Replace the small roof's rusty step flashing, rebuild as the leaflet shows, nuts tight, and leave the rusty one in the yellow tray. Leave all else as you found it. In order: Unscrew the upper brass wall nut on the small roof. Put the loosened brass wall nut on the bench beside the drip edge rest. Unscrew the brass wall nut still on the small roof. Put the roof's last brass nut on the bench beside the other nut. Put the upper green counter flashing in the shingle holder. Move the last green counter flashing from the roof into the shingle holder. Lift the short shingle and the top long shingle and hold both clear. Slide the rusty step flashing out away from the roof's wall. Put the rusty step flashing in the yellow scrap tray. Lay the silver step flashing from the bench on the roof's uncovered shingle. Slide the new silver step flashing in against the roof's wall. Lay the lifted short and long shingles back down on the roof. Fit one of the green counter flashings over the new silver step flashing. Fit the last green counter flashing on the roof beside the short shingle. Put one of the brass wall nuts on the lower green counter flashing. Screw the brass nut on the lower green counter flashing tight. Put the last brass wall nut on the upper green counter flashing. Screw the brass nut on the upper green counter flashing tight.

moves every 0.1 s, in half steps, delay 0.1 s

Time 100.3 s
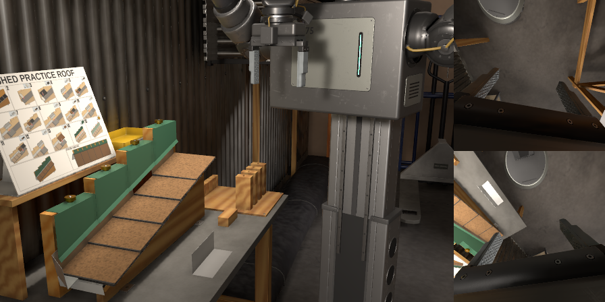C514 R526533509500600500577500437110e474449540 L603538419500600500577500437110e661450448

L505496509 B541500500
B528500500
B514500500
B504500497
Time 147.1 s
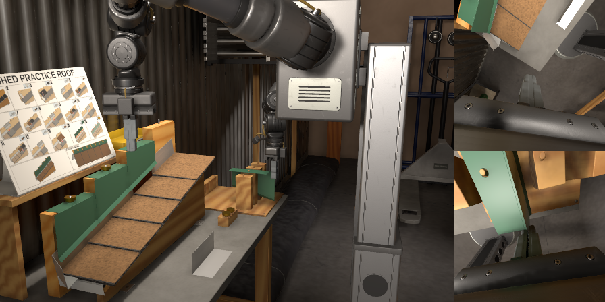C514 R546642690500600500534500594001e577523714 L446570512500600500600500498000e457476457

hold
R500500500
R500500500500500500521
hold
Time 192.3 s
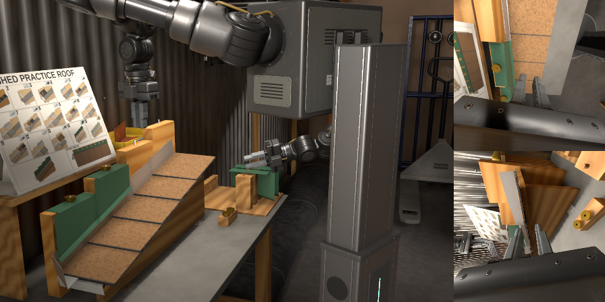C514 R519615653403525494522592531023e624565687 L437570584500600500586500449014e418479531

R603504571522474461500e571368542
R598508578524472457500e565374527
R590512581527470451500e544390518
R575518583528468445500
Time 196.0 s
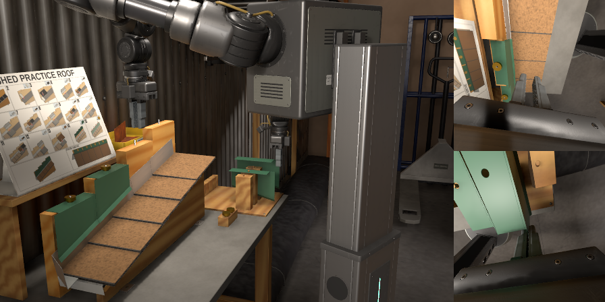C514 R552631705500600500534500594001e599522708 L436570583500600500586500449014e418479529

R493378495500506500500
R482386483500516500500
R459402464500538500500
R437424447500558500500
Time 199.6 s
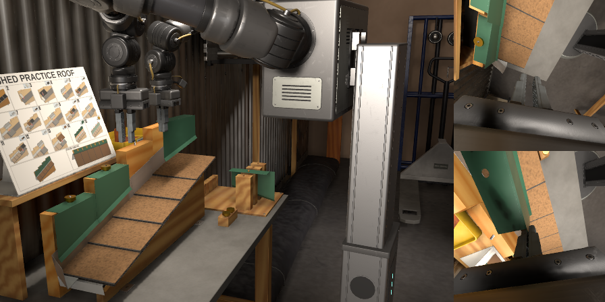C514 R448579613500600500587500451001e493489649 L439570532500600500599500483014e441479475

B496500552
B497500540
R501500504 L499500506 B498500525
R501500506 B499500511
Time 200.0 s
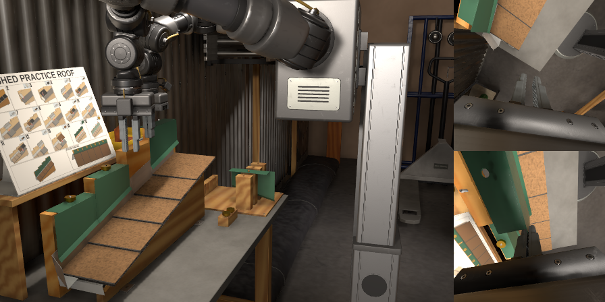C514 R442579592500600500594500466001e481489635 L446570510500600500600500499014e457479455

R501500508 L499498508
hold
hold
L502500498
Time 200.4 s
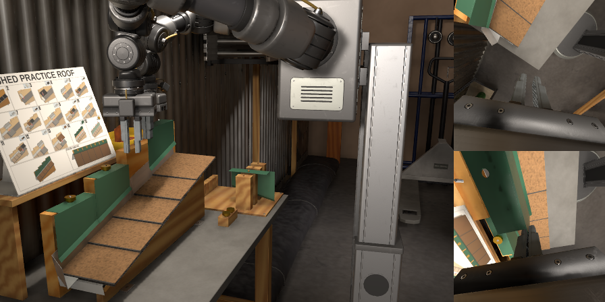C514 R442579590500600500595500467001e480489633 L447570509500600500600500501014e459479453

hold
hold
hold
hold
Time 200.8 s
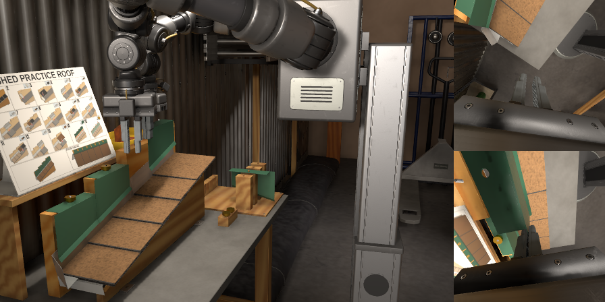C514 R442579590500600500595500467001e480489633 L447570508500600500600500501014e459479453

R491506507
R480516513
R460532523
R445544533500502500500
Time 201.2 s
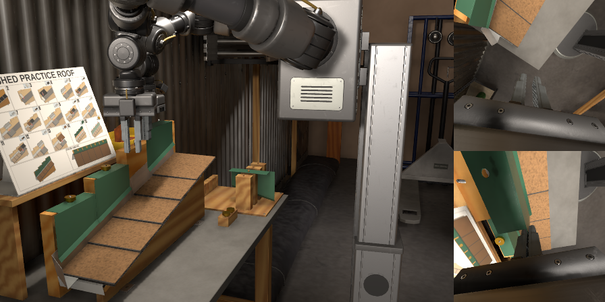C514 R440581592500600500594500467001e479491633 L447570509500600500600500501014e459479453

R436548537
R436544535
R454532526
R472522514
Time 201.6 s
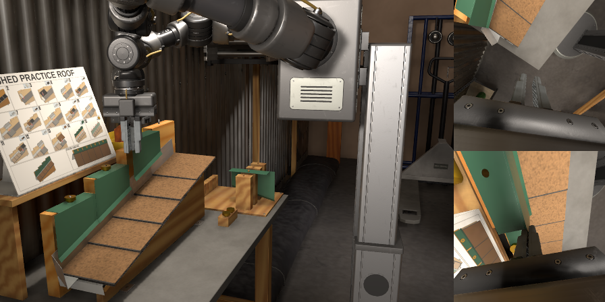C514 R427591599501600500594499467001e477500627 L447570509500600500600500501014e459479453

R487520504
R498522502
R502522502
R500520502
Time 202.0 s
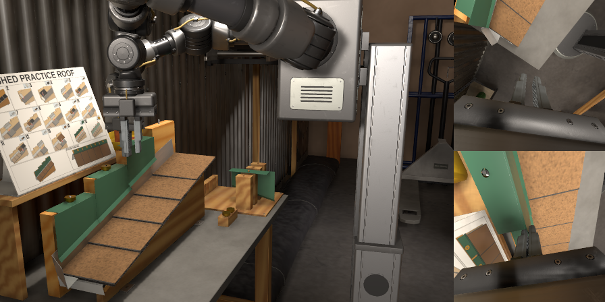C514 R423596601501600500594499467001e477505623 L447570508500600500600500501014e459479453

R500512500
hold
hold
hold
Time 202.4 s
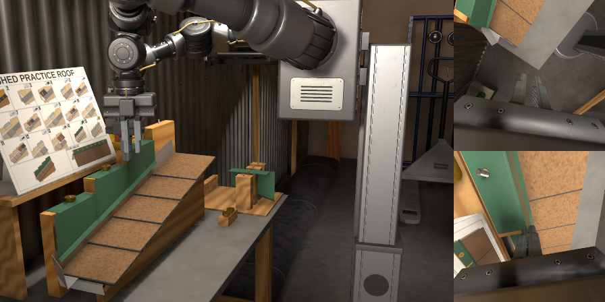C514 R423599601500600500594500466001e477507623 L447570508500600500600500501014e459479453

R500500500500500500523
hold
hold
R502500500
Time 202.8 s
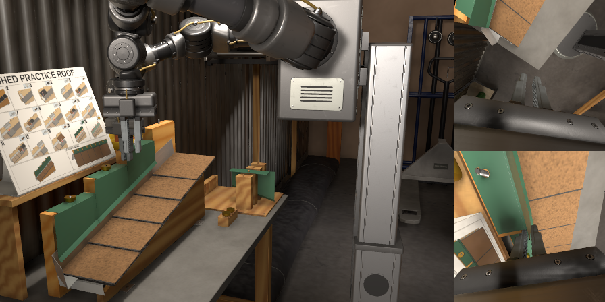C514 R423599601500600500594500466016e477507623 L447570508500600500600500501014e459479453

R502498500
R500488498
R501472496
R509448495
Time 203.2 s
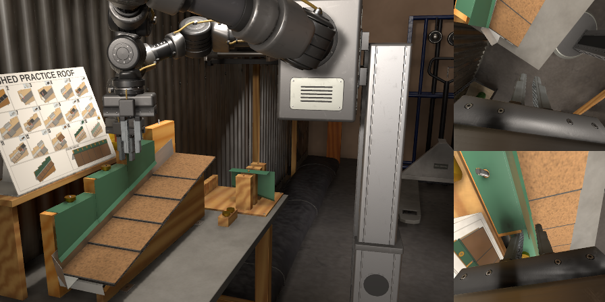C514 R423598601500600500594500466024e477506623 L447570508500600500600500501014e459479453

R522432501500496500500
R554450532500486500500e514436585
R584478566500478500500
R599494585498474500500
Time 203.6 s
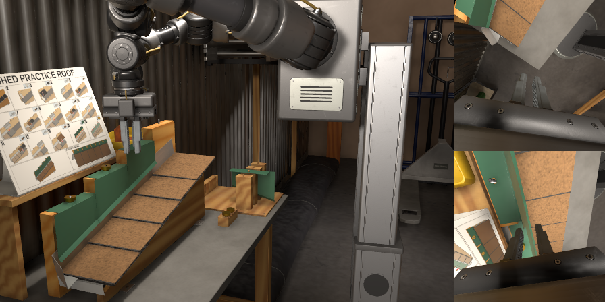C514 R429587602500600501596500471024e479495633 L447570508500600500600500501014e459479453

R601500587498472500500
R603500587500472498500
R601500585500472498500e557480609
R599500583500472498500e562484602
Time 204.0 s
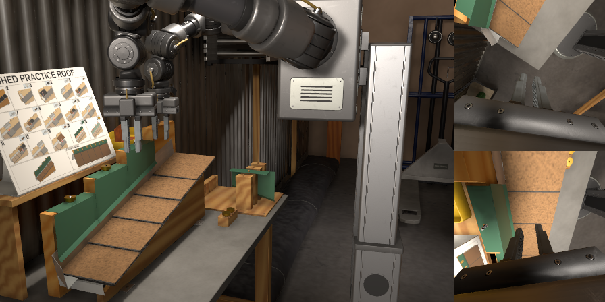C514 R447586618499600500599501488024e488490661 L447570509500600500600500501014e459479453

R601502583500472498500e567488594
R601502585500474498500e574490591
R601502585500474498500e580494588
R601506585500470498500e587502585
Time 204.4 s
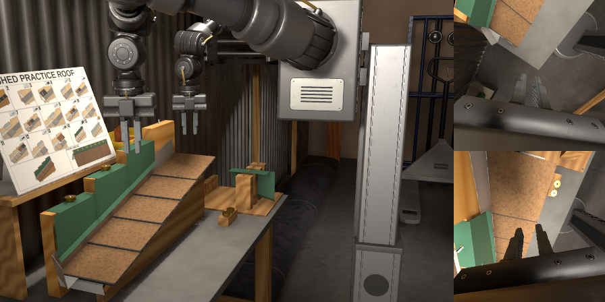C514 R472586638499600500599501511024e503486682 L447570508500600500600500501014e459479453

R600510581500470498500e594508580
R602518579500468498500e604534581
R603526575500466498500e612550578
R601534573500464500500e616548565
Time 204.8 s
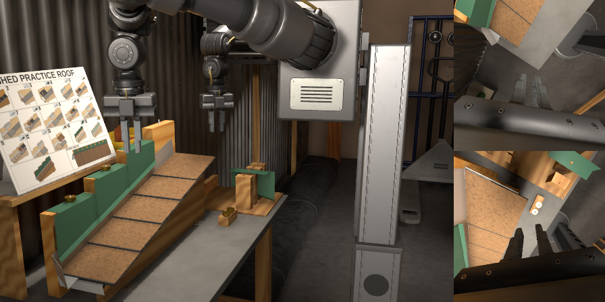C514 R494588656500600500594500534024e524490700 L447570508500600500600500501014e459479453

R599544573502462500500
R596554564502460500500
R593562558500458498500e623562533
R591570553500456498500e628566522
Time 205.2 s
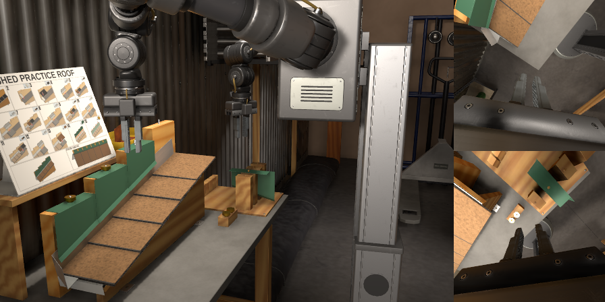C514 R516597671499600500581501559024e551501713 L447570509500600500600500501014e459479453

R589574553500454500500e620554509 Le500500502
R588578551500454500500e611538500
R586580548502454500500
R577584543502458500500
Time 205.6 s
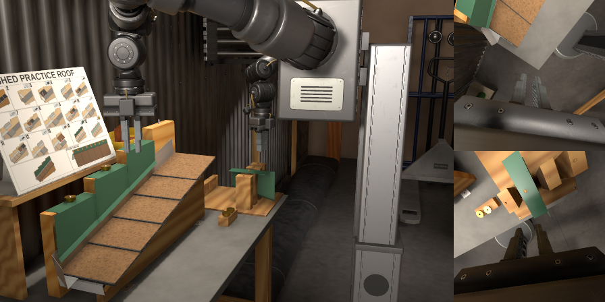C514 R535614683500600499557501582024e577513715 L447570509500600500600500501014e459479453

R558586534500466502500
R529586520500478502500
R501580508e462534501
R488558500e462536499
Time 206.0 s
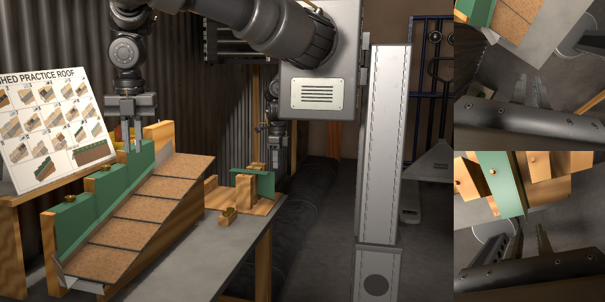C514 R548633690500600500535500594024e583517714 L447570508500600500600500501014e459479453

R490536499
R492514501
hold
hold
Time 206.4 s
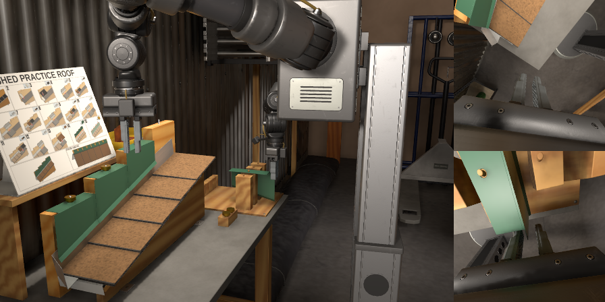C514 R546642691500600500534500594024e577522714 L447570509500600500600500501014e459479453

hold
R500500500
hold
R500500500500500500476
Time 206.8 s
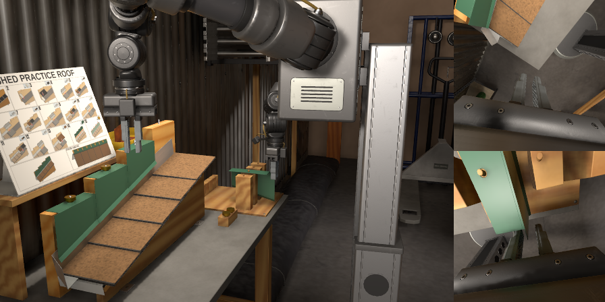C514 R546642691499600500534500594024e577522714 L447570508500600500600500501014e459479453

hold
hold
hold
hold
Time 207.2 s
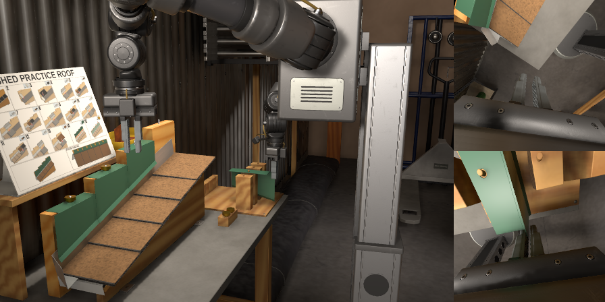C514 R546642691499600500534500594001e577522714 L447570508500600500600500501014e459479453

hold
R500494500
R500482500
R502458502
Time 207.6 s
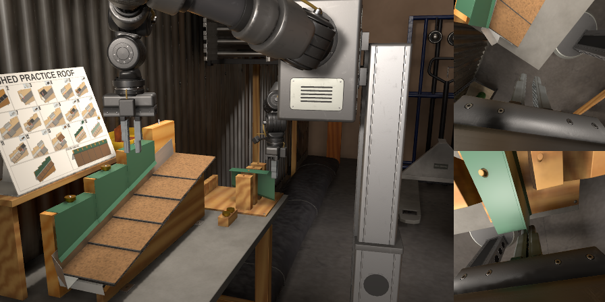C514 R546641691500600500534500594001e577522714 L447570509500600500600500501014e459479453

R503432505
R503406505
R501386504
R494380497500504500500
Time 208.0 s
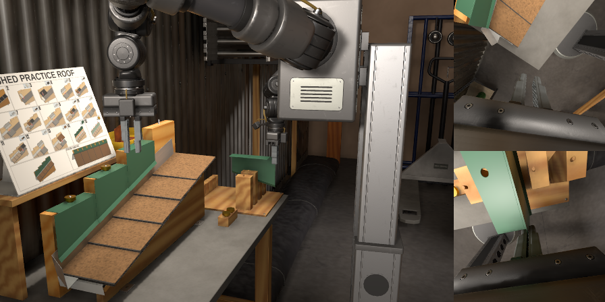C514 R547624692499600500534500594001e587515714 L447570509500600500600500501014e459479453

R480380485500510498500
R458396468500524498500
R428420450500542498500
R410436439500552498500
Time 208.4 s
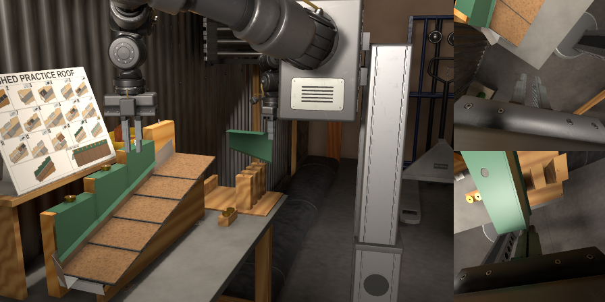C514 R541600687499600500546500589001e592511713 L447570508500600500600500501014e459479453

R403442432500556500500e359484508 Le500498500
R403446430500556500500e353460495
R405446430500554500500e355436486
R405452426500554500500e353416467
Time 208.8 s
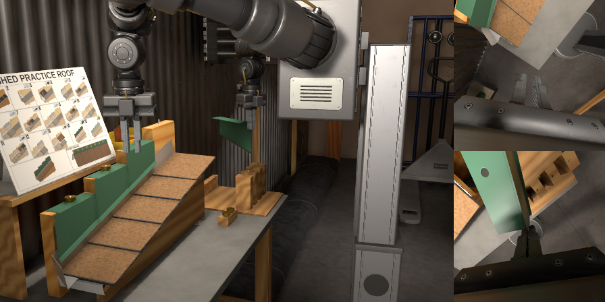C514 R520588673500600500578500562001e564507715 L447570509500600500600500501014e459479453

R407456426500554500500e364410450
R404462424500554500500e370412435
R406470424500554500500e386436431
R404474422500552502500e395458427
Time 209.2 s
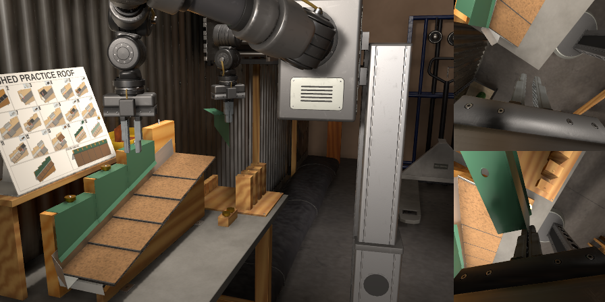C514 R499579657501600501597499526001e533488705 L447570508500600500600500501014e459479453

R404478420500550502500
R404482422500550502500
R399488425500548502500
R402496438500540502500
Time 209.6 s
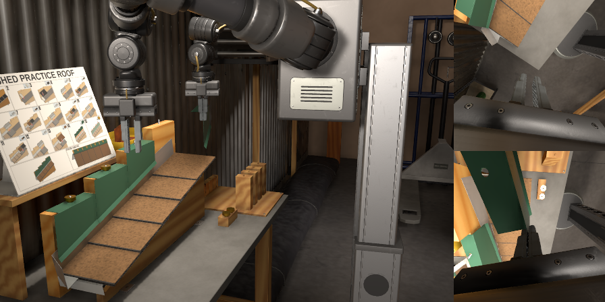C514 R478575640501600500599500488001e511482688 L447570509500600500600500501014e459479453

R407502457500532500500
R429508476500520500500
R453508489500512502500e476504468
R478504499
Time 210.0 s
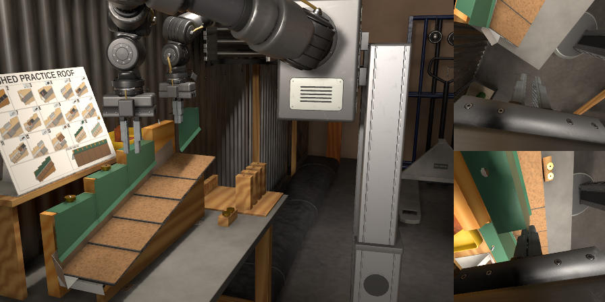C514 R459576631501600500595499467001e498484674 L447570508500600500600500501014e459479453

R494500503
hold
R502500500
hold
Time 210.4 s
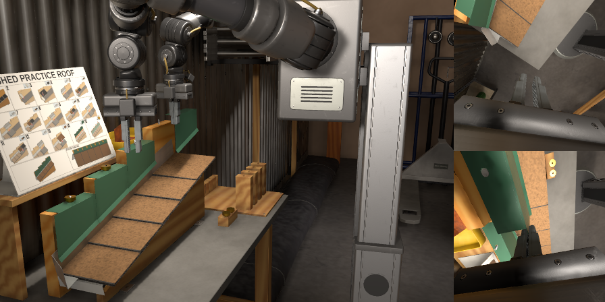C514 R458576631500600500594500466001e496484672 L447570509500600500600500501014e459479453

R494502501
R485504508
R468508516
R444516524502500500500
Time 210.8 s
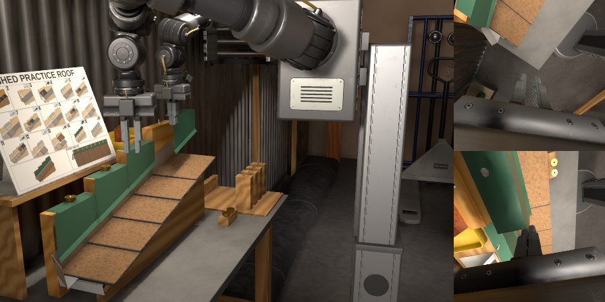C514 R455577632500600500594500466001e496484672 L447570508500600500600500501014e459479453

R429520528
R427522528
R440520524
R466518513
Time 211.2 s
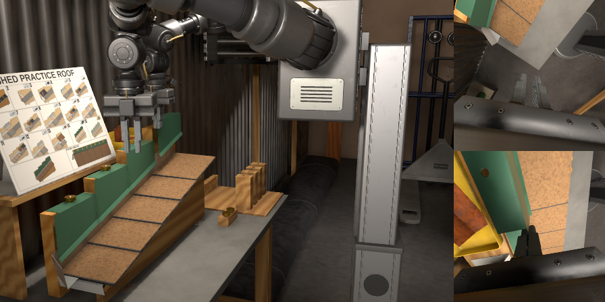C514 R441581638501600500594499466001e491489666 L447570508500600500600500501014e459479453

R485518508
R497520504
R502522500
R500522500
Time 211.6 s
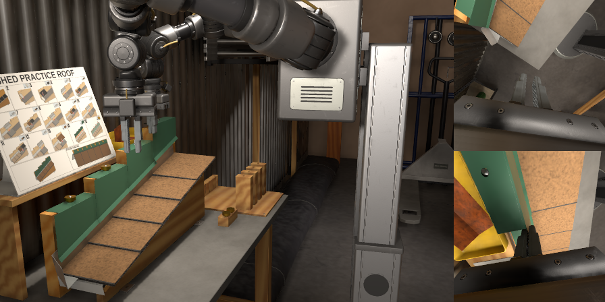C514 R438586639500600500594500466001e489492664 L447570508500600500600500501014e459479453

R498514500
R500506500
hold
hold
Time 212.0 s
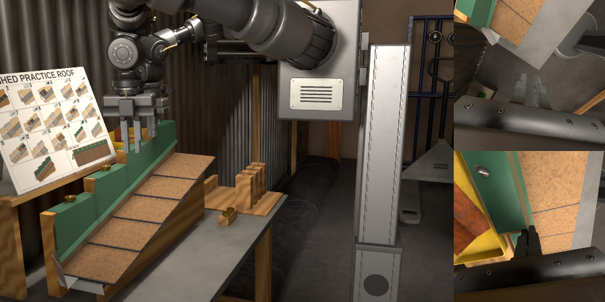C514 R437589640500600500594500466001e488495664 L447570508500600500600500501014e459479453

R502500500500500500539
hold
hold
hold
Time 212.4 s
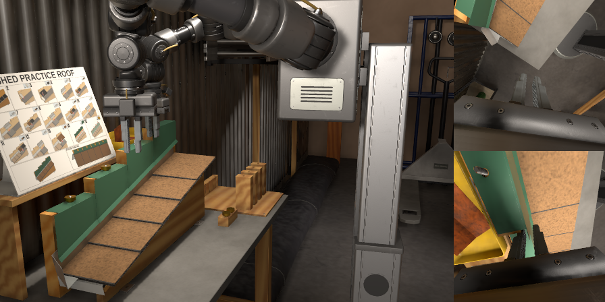C514 R437589640500600500594500466022e488495664 L447570508500600500600500501014e459479453

hold
hold
R500494498
R499482496
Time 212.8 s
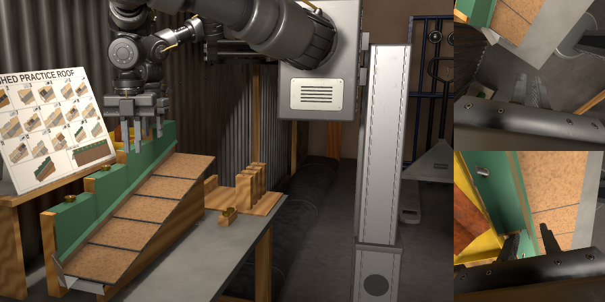C514 R438588640500600501594500466040e488495664 L447570508500600500600500501014e459479453

R503462492e505468497
R510440487
R540442489
R585472498
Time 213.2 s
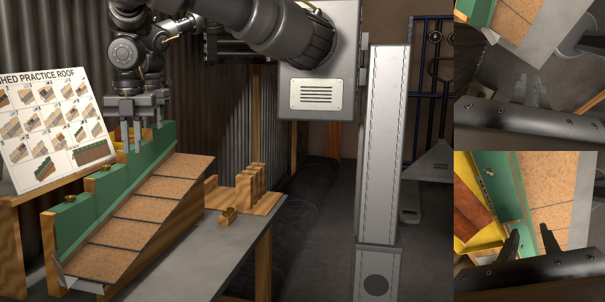C514 R439579637500600500594500466040e490488663 L447570508500600500600500501014e459479453

R616498508500502500500
R625510516e554496574
R625516516e553496566
R626522512
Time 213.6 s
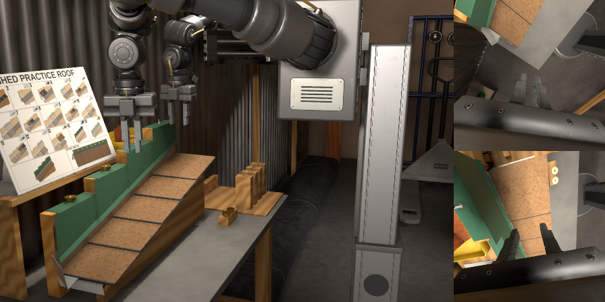C514 R463578639499600501594501466040e500485678 L447570509500600500600500501014e459479453

R620534507
R617548504
R602566504
R586586504
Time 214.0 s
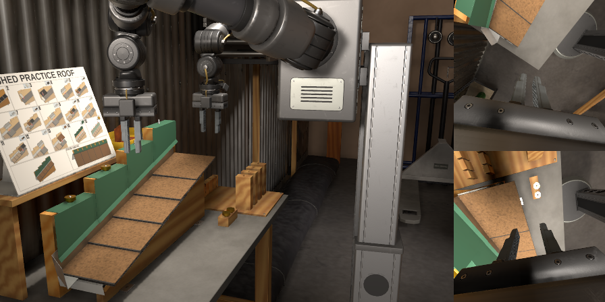C514 R489587640499600501594501466040e509490689 L447570508500600500600500501014e459479453

R566602501e498580512
R545612498e494592503
R531620496e496600499
R520620499e505600497
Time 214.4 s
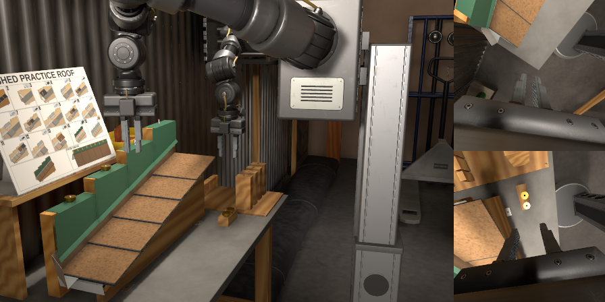C514 R502610640500600501594500465040e510507692 L447570509500600500600500501014e459479453

R512622502e509596493
R501622504e512590490
R493612505e512580488
R489596505e514570488
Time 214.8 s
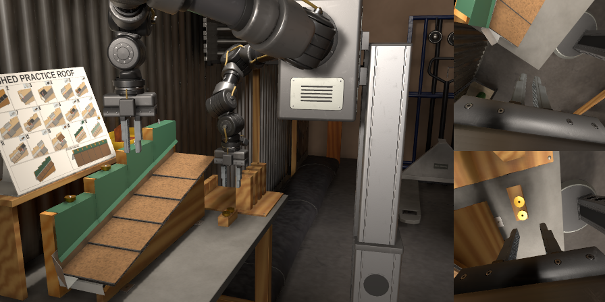C514 R504637641501600501594500465040e511529690 L447570508500600500600500501014e459479453

R490572503e519560493
R492546501e519542497
R496524501
R498508500
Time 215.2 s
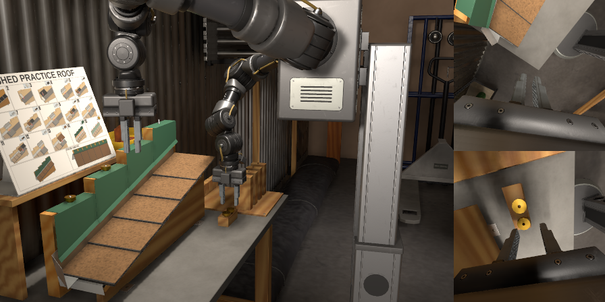C514 R502651641500600501594500465040e514542688 L447570508500600500600500501014e459479453

hold
hold
R495506503
R491518505500502500500
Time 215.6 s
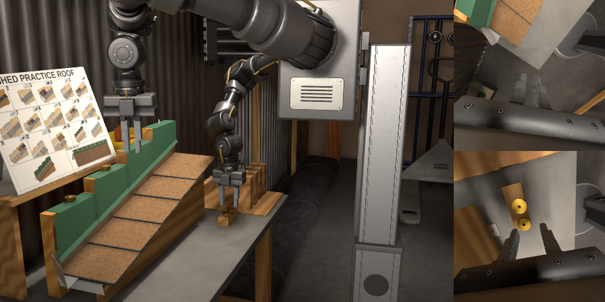C514 R502652641500600501594500466040e514542688 L447570508500600500600500501014e459479453

R489532507
R487542506
R492536503
R498524500
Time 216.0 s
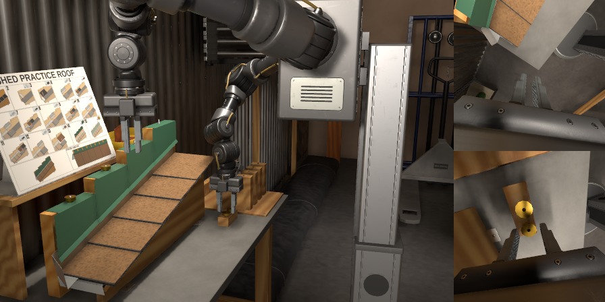C514 R499659643500600501594500465040e515546686 L447570509500600500600500501014e459479453

R500512500
hold
R500500500
hold
R500500500498500500460
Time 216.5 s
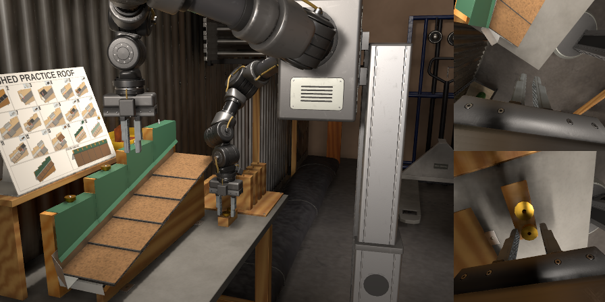C514 R499661643500600501594500465040e515548685 L447570508500600500600500501014e459479453

hold
R500500500500500500500
hold
R500498500
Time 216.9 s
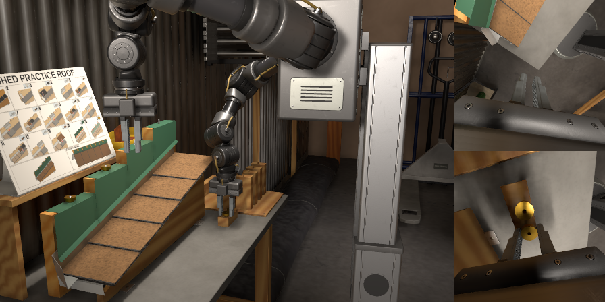C514 R499661643500600500594500465029e515548685 L447570508500600500600500501014e459479453

R500488500
R502474500
R504448499
R510424497e495452522
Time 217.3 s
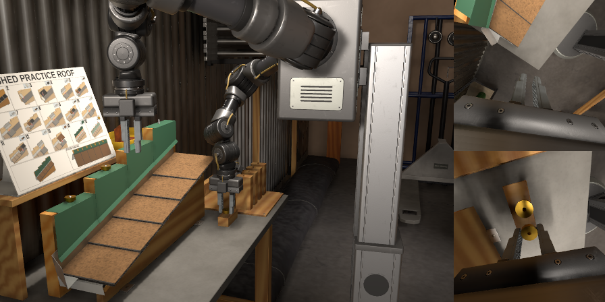C514 R499657643500600500594500465029e515547686 L447570508500600500600500501014e459479453

R517402494e492436525
R521388493e493430523
R516382486500498500500e488426516
R508382483500494498500e479422507
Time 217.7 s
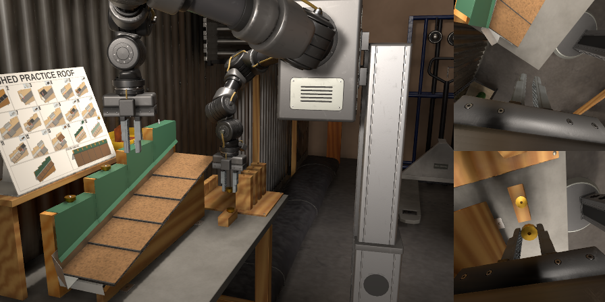C514 R503635641499600500594501465029e514534691 L447570508500600500600500501014e459479453

R491384475500490498500e465420489
R476386466500488498500e457414478
R463390462500484498500e455410463
R452394457500480498500e457410460
